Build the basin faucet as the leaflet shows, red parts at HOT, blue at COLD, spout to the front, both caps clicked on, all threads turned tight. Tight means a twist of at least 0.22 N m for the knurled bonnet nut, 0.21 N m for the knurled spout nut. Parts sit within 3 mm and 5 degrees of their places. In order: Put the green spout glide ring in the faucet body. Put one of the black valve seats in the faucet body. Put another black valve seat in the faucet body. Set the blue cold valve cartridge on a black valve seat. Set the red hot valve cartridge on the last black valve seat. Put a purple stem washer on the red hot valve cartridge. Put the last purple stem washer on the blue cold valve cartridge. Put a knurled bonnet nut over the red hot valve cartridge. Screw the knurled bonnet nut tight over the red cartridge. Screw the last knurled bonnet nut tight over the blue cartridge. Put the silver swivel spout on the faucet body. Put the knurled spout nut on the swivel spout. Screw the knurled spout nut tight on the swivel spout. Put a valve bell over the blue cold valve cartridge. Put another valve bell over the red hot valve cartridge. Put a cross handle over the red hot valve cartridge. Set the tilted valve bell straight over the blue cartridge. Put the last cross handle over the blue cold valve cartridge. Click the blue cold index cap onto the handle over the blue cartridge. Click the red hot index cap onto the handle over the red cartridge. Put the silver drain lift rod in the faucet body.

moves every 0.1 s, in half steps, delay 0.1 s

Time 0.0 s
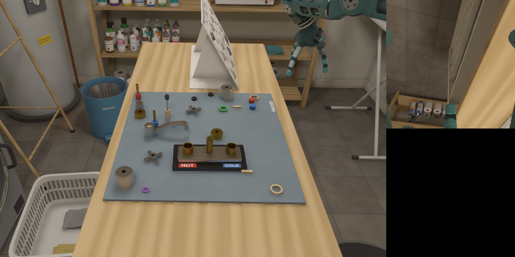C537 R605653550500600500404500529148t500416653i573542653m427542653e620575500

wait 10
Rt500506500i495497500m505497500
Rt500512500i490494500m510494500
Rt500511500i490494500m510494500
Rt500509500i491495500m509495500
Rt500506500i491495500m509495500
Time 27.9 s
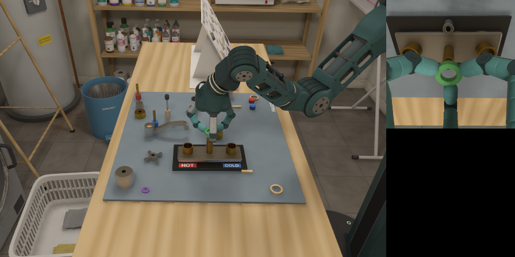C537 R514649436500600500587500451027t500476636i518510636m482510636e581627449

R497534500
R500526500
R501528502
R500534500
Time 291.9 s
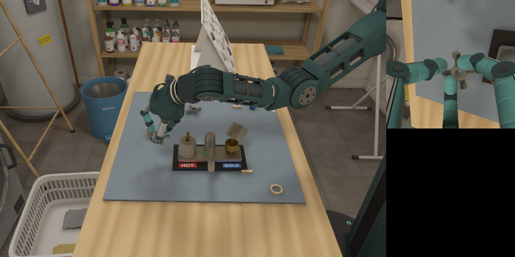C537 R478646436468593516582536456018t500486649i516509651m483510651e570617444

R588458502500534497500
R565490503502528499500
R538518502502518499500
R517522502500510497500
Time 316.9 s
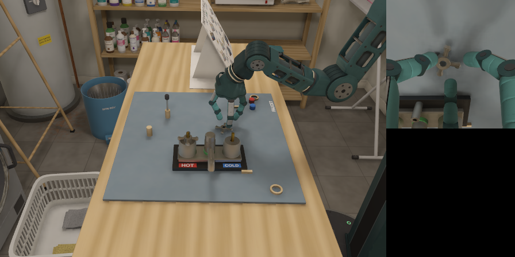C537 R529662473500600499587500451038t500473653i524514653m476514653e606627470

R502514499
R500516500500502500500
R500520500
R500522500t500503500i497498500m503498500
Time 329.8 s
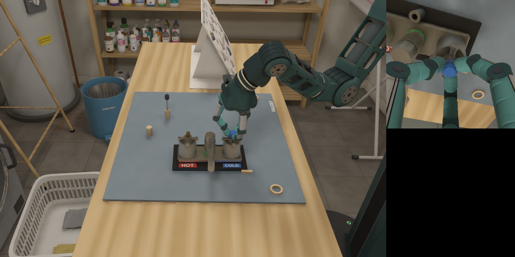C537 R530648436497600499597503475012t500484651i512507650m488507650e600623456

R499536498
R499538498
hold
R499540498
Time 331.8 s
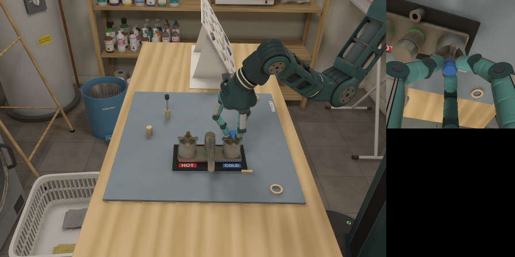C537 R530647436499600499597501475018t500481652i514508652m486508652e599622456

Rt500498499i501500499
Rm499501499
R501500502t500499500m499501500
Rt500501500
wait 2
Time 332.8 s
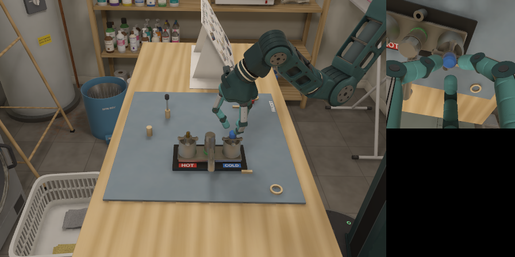C537 R530641438499600499597501474025t500479652i518510652m482510652e598621455

R531508594502520499500i502501500m498501500
R532518601500522500500
R532522601500522500500
R532522598502524499500
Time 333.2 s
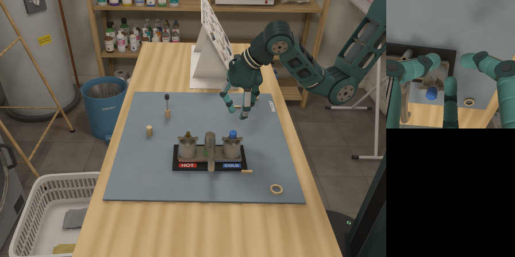C537 R537643459499600499592501460030t500476652i520512652m480512652e603625463

R532522598500526497500
R531520599500526497500
R531520599502528499500
R532522601502528499500
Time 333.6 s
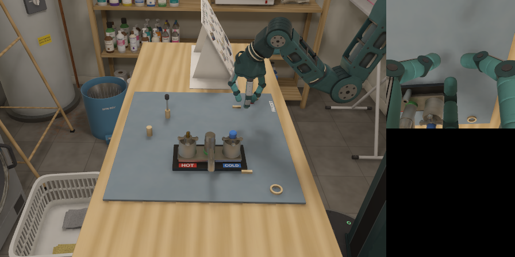C537 R544648481500600499582500442031t500476652i520512652m479512652e611629472

R532520601502528499500
R532520598503530500500
R531526594501528502500
R528534586500526500500
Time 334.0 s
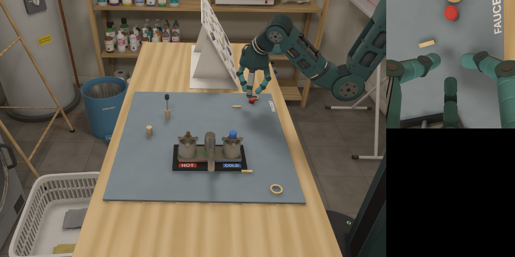C537 R551652503500600500567500426031t500476652i520512652m479512652e616630477

R519540560502518499500
R510542531502508499500
R503526510
hold
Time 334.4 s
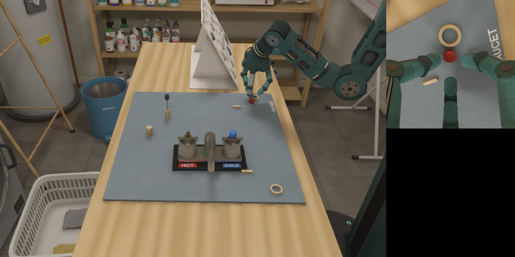C537 R555661514500600499558499419031t500476652i520512652m479512652e620631479

R499500498
hold
R500502500500502500500
R500506500501506502500
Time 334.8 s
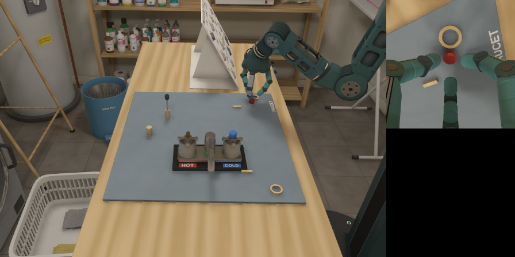C537 R554661514500600499558499419031t500476652i520512652m479512652e621631479

R499512498503506500500
R499516498502504499500
R500518500
R500522500
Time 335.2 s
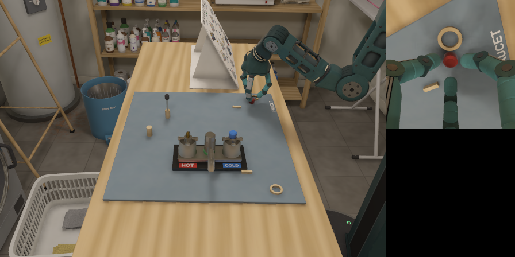C537 R554664514500600500555500417031t500476652i520512652m479512652e621631479

R500524500t500503500i498499500m502499500
R500514500t500505500i494496500m507496500
R500504500t500505500i492495500m509495500
Rt500505500i496498500m504498500
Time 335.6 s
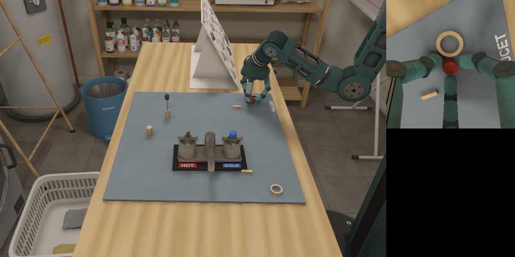C537 R554668514500600500555500417024t500480653i517510652m483510652e623632478

Rt500505500i496498500m504498500
Rt500502499i497498499m503498499
Rt500505497i492496496m508495496
Rt500508495i488493493m513493493
Rt500509496i487493493m513493493
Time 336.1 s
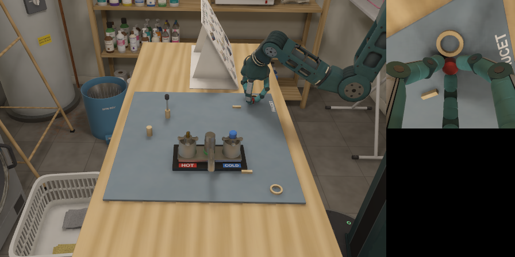C537 R554668514500600500555500417017t500482652i514508652m486508653e623632478

R499496498t500509496
R495476494
R489456483500496500500
R470456457500484500500
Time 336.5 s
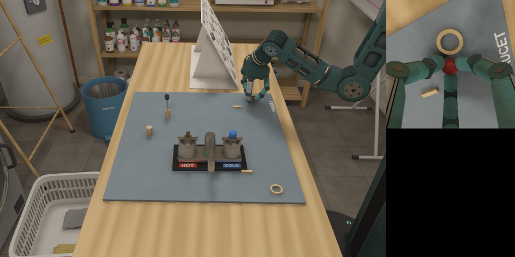C537 R554666513500600500555500417016t500483652i514508652m487508652e622631478

R451466432500476500500
R441470419500474500500
R438472416498474501500
R438474416498474501500
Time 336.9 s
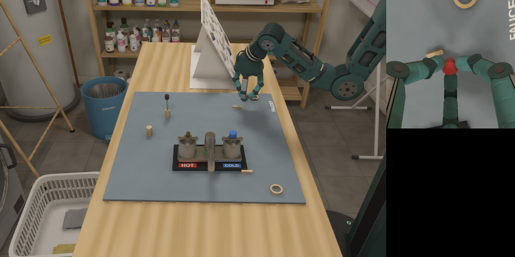C537 R545657501500600501567501426016t500483652i514508652m487508652e614630477

R441474416499476498500
R442474418499478498500
R441474419498478501500
R439474418498480501500
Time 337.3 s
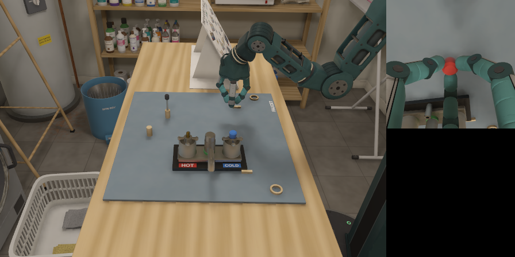C537 R530651480500600501581500441016t500483652i514508652m487508652e600625471

R438474416498482501500
R441474416498482501500
R441474416498482501500
R439474418498484501500
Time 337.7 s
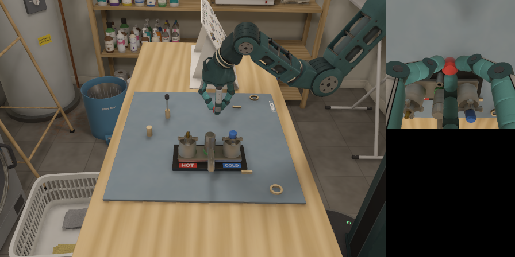C537 R518646464500600500588500452016t500483652i514508652m487508652e591619465

R441474419500486500500
R441474419500488500500
R445478424498488501500
R460496442498492501500
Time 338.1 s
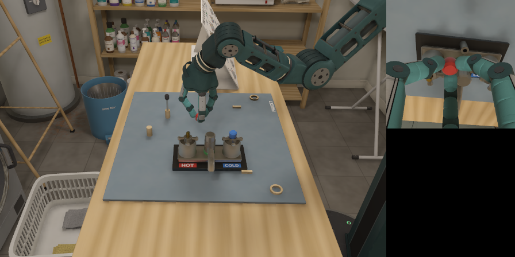C537 R504640445501600501593500462016t500483652i514508652m487508652e579608456

R475510464498496501500
R489510483498498501500
hold
hold
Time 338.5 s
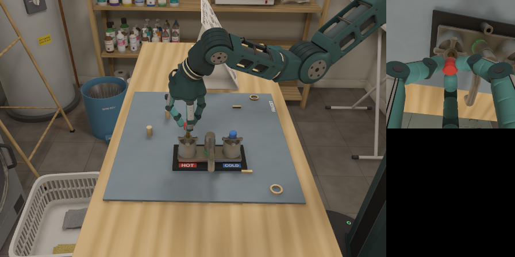C537 R498640436500600500594500467016t500483652i514508652m487508652e574601451

hold
R501506502
R503510500
R503512500
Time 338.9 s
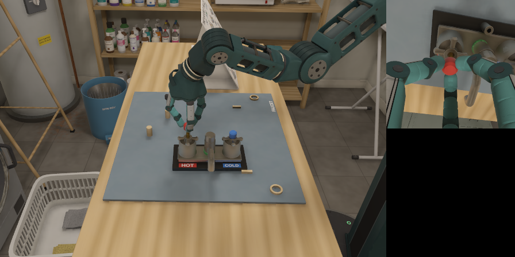C537 R498641436500600500594500467016t500483652i514508652m487508652e575602451

R500512500
R500514500
R500516500
R500514500
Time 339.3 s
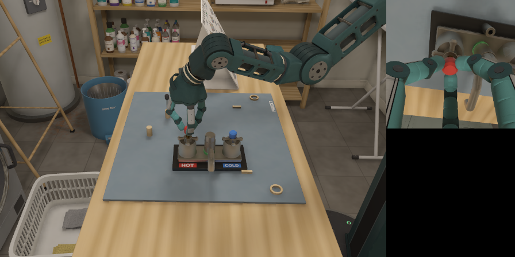C537 R498644436500600500594500466016t500483652i514508652m487508652e575603451

R500510500
R500508500
R501506502
hold
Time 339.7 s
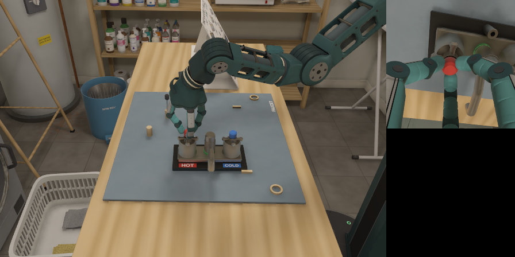C537 R498646436500600500594500467016t500483652i514508652m487508652e576603452

hold
hold
Rt500518491i477487485m523487484
Rt500530480i464479468m536479467
Rt500536473i458476456m542476455
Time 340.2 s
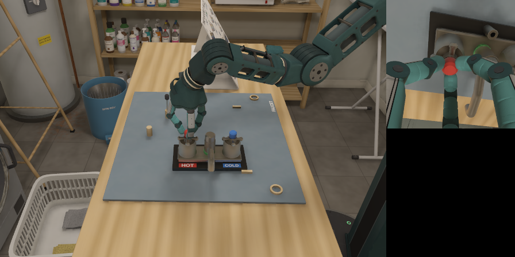C537 R498647436500600500594500466015t500483652i513508652m487507652e576604452

R500502500t500536473m541477457
R500512500t500535474i458475455m540477459
R501522502t500534475
R501526502t500531479i460477461m537479465
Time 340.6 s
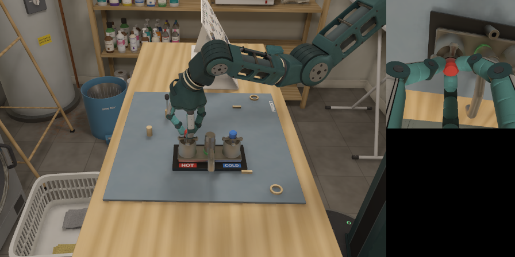C537 R498648436500600500594500466012t500485650i513508651m489506650e576604452

R501534502t500533476i458476457m540478460
R501536502i458475456m540478460
R501538502t500534475i458476457m540477459
hold
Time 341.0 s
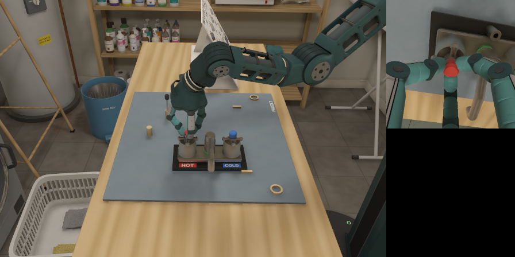C537 R498648436498600499594502467012t500485650i513508651m489506650e576603452

R501540502
R501542502
R501544502
hold
hold
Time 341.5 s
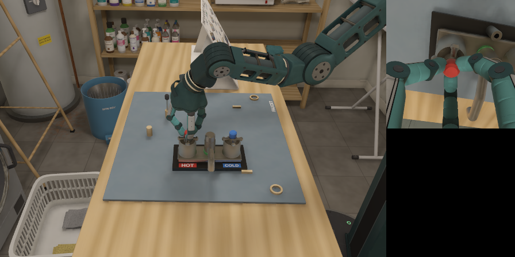C537 R498648436498600499594502467012t500486650i514508650m489506649e576603452

R501526502t500529480i462478466m536479468
R503508503t500524485i467481474m531482475
R501500502t500520489i473484481m525486482
R501494502t500516493i477487486m521488487
R503494503t500514494i480488489m518489489
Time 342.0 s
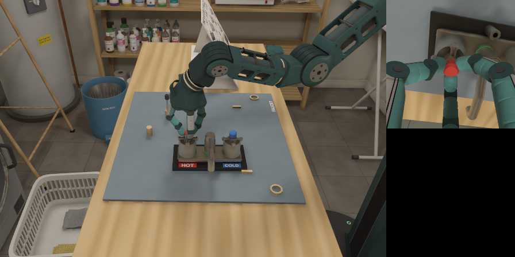C537 R498648436500600500594500466013t500485650i514508651m489507650e576604452

Rt500513494i482490490m517490490
Rt500512494i484490490m516491490
Ri485491491m515491491
Rt500509496i489493494m511493494
Rt500503499i496498498m504498498
R501498502t500499500i501500500m499500500
R501498502t500499500
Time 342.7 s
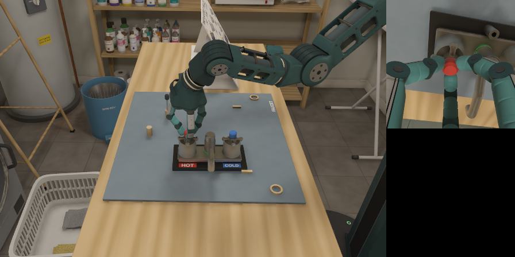C537 R498647436500600500594500466016t500483652i515508652m487507652e576604452

Rt500498500i501501500m499501500
Rt500498499i502501499m499501499
hold
Ri501501500
Rt500501500
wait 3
R500476500
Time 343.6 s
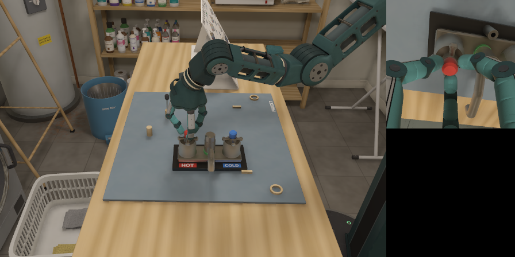C537 R498647436500600500594500466021t500481651i517510652m485509651e576604452

R499456506
R488458533m498501500
R477474563t500498501i502501500m496502501
R469488585t500497501
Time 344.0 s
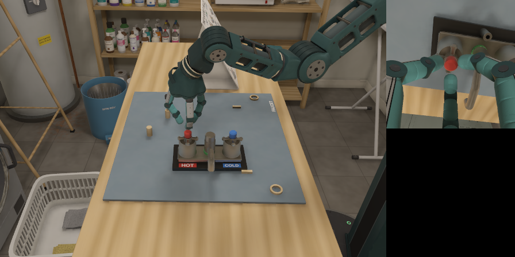C537 R497640441500600500594500466022t500481652i517510652m484509651e574602453

R467498595m497502501
R466500596500502500500
R467500595t500499500
R469502594
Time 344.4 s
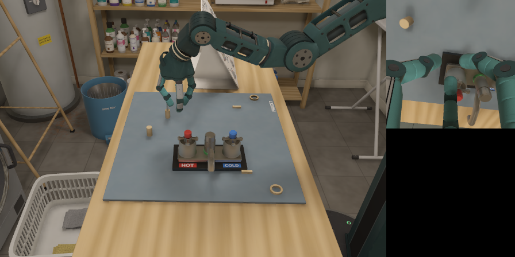C537 R489639462500600500594499466028t500478652i519511652m481511652e570599463

R469502594
R467502592
R469504585
R479514562501498502500
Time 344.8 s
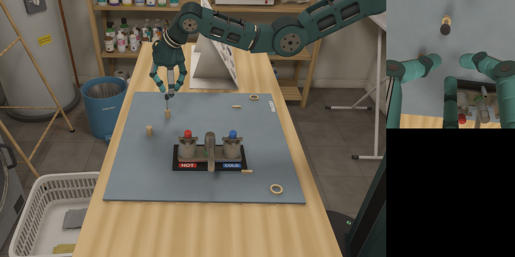C537 R483639482501600500594499466028t500477652i519511652m481511652e565593473

R487522537
R494516515
hold
hold
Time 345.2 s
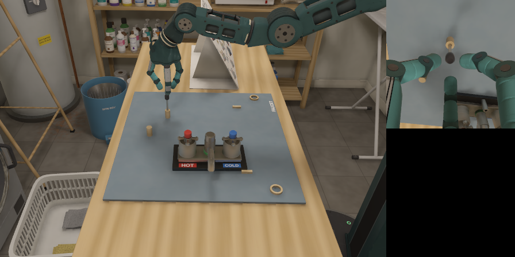C537 R480643489500600500594500466028t500477652i519511652m481511652e562589478

hold
R500508500
R500516497500498500500
R500524497
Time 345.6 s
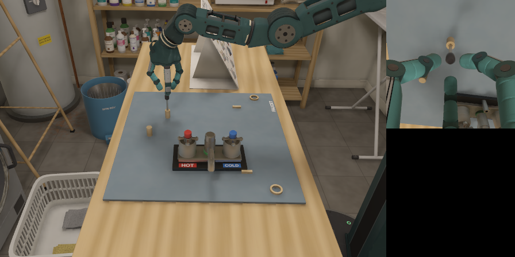C537 R480644489500600500594500467028t500477652i519511652m481511652e562589478

R499528498
R500528500
R500524500t500503500i498499500m502499500
R500516500t500508500i494496500m507496500
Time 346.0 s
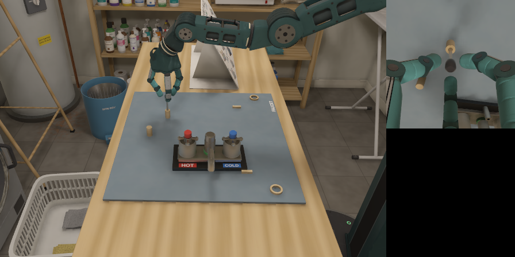C537 R480650489500600500595500467028t500477652i519511652m481511652e562589478

Ri495497500m506497500
Rt500504498i495497498m505497498
R500498500500502500500t500501500i499499500m501499500
Rt500504500i497498500m504498500
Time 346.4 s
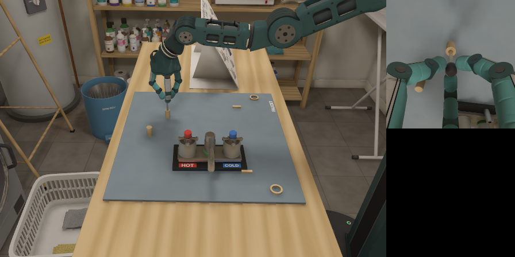C537 R480651489500600500594500467014t500485651i514508651m487508652e562589478

Rt500503501i498499501m502499501
Rt500504500i497498500m504498500
Rt500502499i497498498m503498498
Rt500505497i493496496m507496496
Rt500508495i489494493m511494493
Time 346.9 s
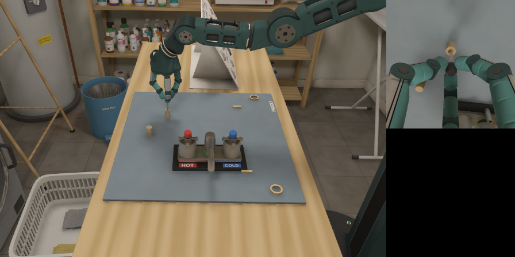C537 R480651489500600500594500466012t500486653i513507652m488507653e562589478

R500502500
Ri491495495
hold
hold
R502476499
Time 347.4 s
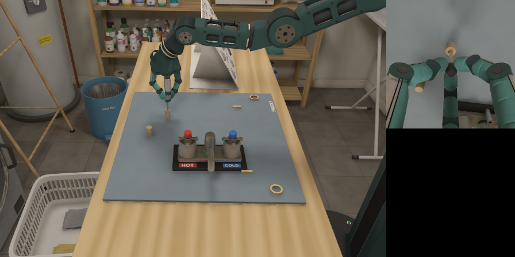C537 R480651489500600500594500466010t500487652i512507651m489507652e562589478

R502452499
R506446492500506500500
R516452482500514500500
R531466459500524500500
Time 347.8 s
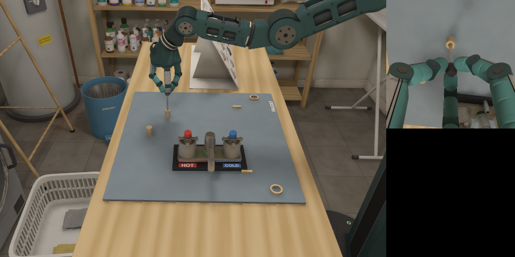C537 R480643488500600500594500465010t500487652i512507651m489507652e563590478

R541478440500532500500
R549488431500534497500
R551490429500536497500
R552492428499536498500
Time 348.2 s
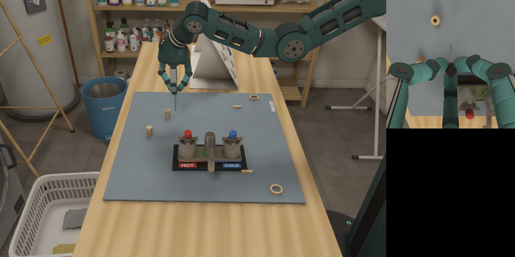C537 R489637477499600500584500445010t500487652i512507651m489507652e567597470

R551492427500536500500
R552492425502536499500
R554490424500536497500
R554492424500534497500
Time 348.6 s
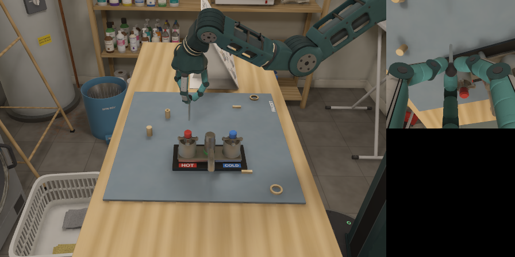C537 R500635461499600500566501425010t500487652i512507651m489507652e572602460

R551496429499532498500
R537508448499526498500
R521518469500516497500
R508514488
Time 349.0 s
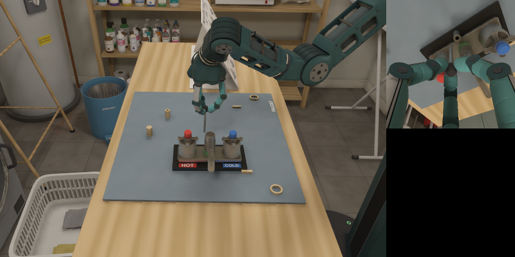C537 R511635446499600500546500411010t500487652i512507651m489507652e576604451

R502504499499502498500
hold
R500500500500500500500
R501500502
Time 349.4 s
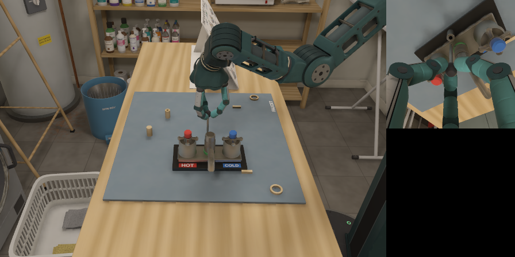C537 R512637444500600499543499410010t500487652i512507651m489507652e577604450

R506504508
R510508515
R507508512
R504508505
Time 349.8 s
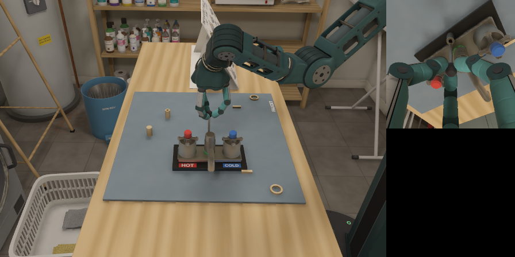C537 R513638446500600500543500410010t500487652i512507651m489507652e578605451

R500512500
R499514498
R500510500
R500506500
